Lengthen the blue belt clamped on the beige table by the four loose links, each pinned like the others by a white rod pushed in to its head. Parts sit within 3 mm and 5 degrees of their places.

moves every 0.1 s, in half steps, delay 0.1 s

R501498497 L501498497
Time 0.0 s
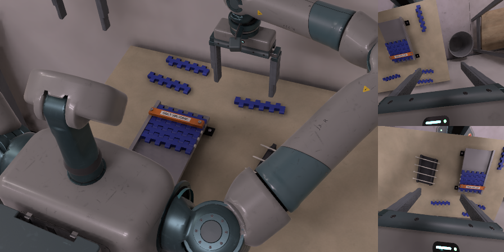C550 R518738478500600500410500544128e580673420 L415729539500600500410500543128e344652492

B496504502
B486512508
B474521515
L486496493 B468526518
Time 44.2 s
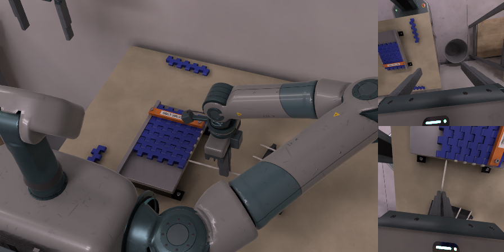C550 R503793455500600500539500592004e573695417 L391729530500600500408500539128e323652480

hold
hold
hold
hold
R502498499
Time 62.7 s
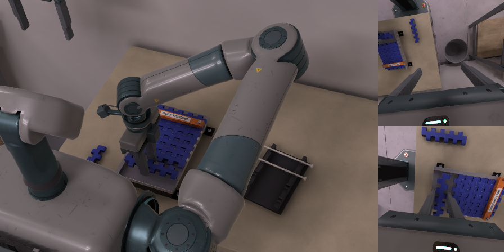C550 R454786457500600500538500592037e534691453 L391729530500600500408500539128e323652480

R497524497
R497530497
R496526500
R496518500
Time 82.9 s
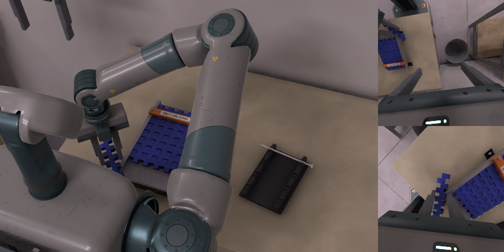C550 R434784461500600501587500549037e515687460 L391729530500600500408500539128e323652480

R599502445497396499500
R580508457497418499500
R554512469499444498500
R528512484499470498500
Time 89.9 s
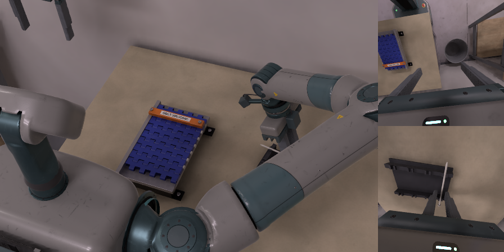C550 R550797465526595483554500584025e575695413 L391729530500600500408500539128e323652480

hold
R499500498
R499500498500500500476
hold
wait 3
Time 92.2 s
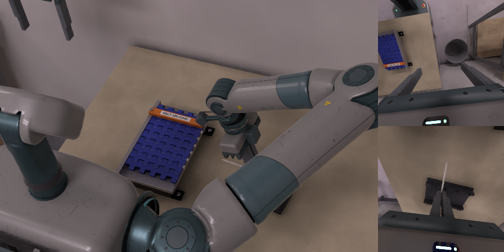C550 R516792447529595488542499591004e565689425 L391729530500600500408500539128e323652480

R388504459
R417502482
R453500495
hold
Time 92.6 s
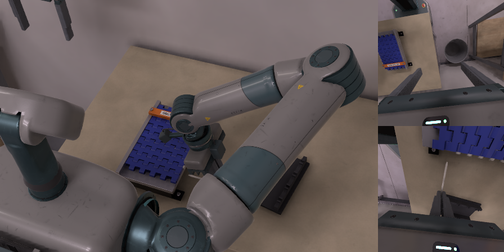C550 R500793443529595488539499592004e555690438 L391729530500600500408500539128e323652480

hold
R501500497
R501500497500498500500
hold
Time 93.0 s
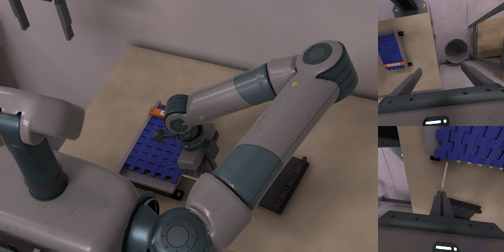C550 R499793443528595488539500592004e554690438 L391729530500600500408500539128e323652480

hold
R497500499
R494500500
R492498501
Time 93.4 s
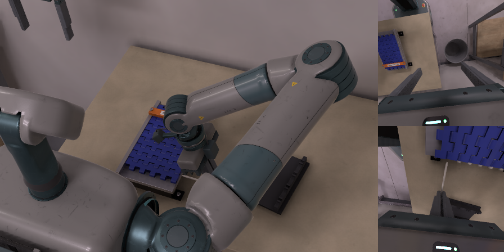C550 R499793443529595488538500592004e554690439 L391729530500600500408500539128e323652480

R490498502
R490498502
R490500502
R492500501
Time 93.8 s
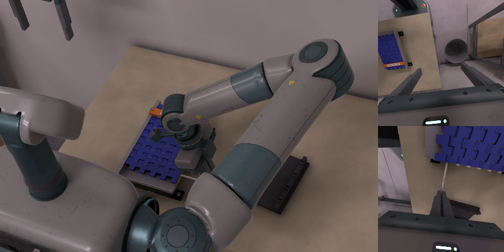C550 R497793444529595488538500592004e552691440 L391729530500600500408500539128e323652480

hold
R499498498
hold
hold
R494498500
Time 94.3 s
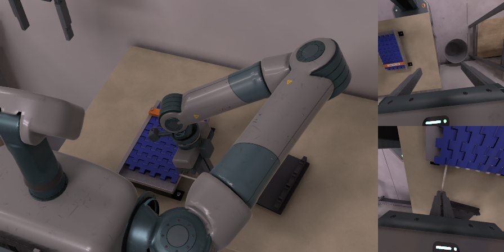C550 R496793444529595488538500592004e552691440 L391729530500600500408500539128e323652480

R484498504
R475498508
R471498509
R468500511
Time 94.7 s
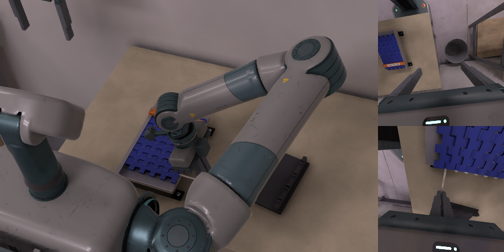C550 R493793446529595488538500592004e548691443 L391729530500600500408500539128e323652480

R464500512
R456500514e456498531
R450498516e451498533
R451498518
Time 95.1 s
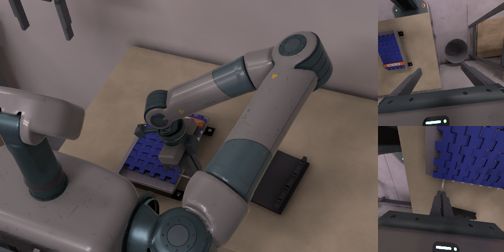C550 R486793448529595488538500592004e541691449 L391729530500600500408500539128e323652480

R457498515
R470500510
R484500504500500500520
R494498500
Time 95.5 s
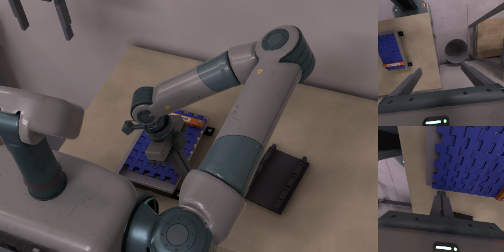C550 R479793451529595488538500592009e536691452 L391730530500600500408500539128e323652480

R499498498
hold
R505498496501500502500
R520498490504500509500
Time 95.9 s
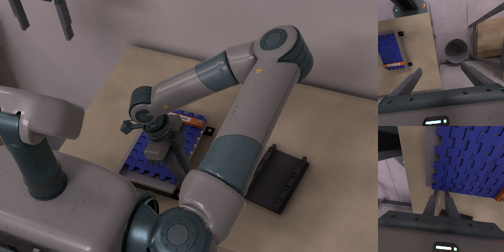C550 R479793451529595488538500592024e536691452 L391729530500600500408500539128e323652480

R542498481508500519500e583498445
R566498471511500528500e626490406
R580496463514500533500e655496370
R582494462514500535500e656508348
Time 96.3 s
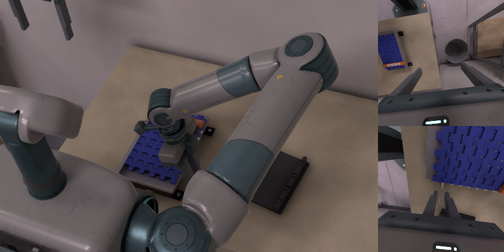C550 R490793446513599495538500592024e554690439 L391729530500600500408500539128e323652480

R573494466513500532500
R552496474509500522476
R529498486505500513500
hold
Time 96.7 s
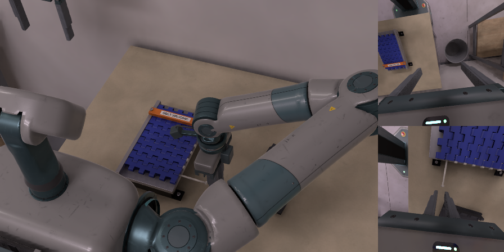C550 R499792442500600500538500592000e573693417 L391729530500600500408500539128e323652480

hold
R492498501
R483498505
R470498510
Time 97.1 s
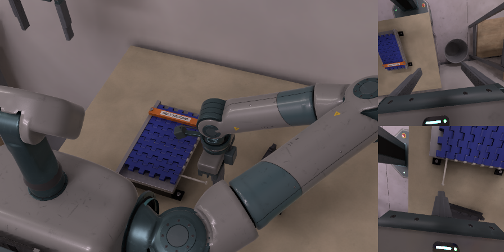C550 R498792443500600500538500592000e573693417 L391729530500600500408500539128e323652480

R460500514
R453500517e458496556
R447498519
R442498521
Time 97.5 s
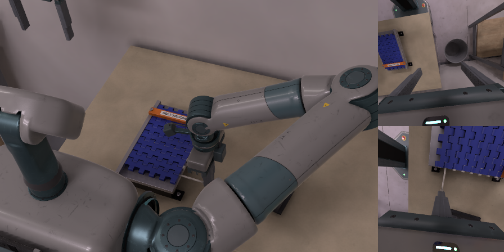C550 R491792446500600500538500592000e566693426 L391729530500600500408500539128e323652480

R439498520
R443498519
R451498518
R460498514
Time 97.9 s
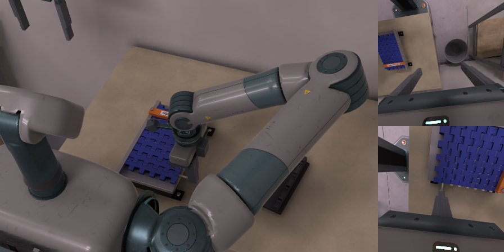C550 R481792450500600500538500592000e558693436 L391729530500600500408500539128e323652480

R473500509
R484500504
hold
hold
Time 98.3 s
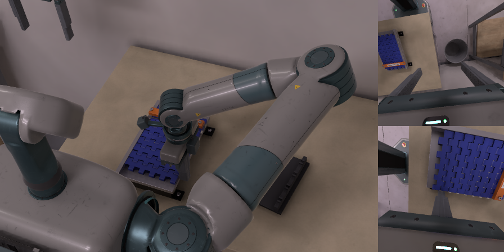C550 R477792452500600500538500592000e555694439 L391729530500600500408500539128e323652480

hold
hold
R515492494e515490483
R535484490500500500540e533486465
R562468494500500500540e552474438
